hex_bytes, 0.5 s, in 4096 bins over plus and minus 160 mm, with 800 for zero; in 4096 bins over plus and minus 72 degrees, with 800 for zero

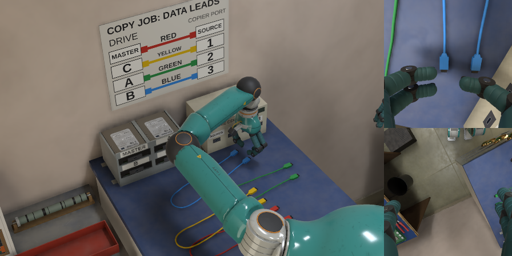R 517 966 1210, 0 100 0, -100 0 -4, 126, tips 0 -75 146, 12 74 147, -12 74 147. L 128 1249 1430, 0 100 0, -69 0 72, 26, tips 0 22 129, 12 -21 130, -12 -21 130. Base. Camera 1290, -2 63 78, 100 4 0

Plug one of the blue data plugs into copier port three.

8008008008008008000008008008008008008008008008008597A2964800800800D1380080080080081280B80081280B800800800
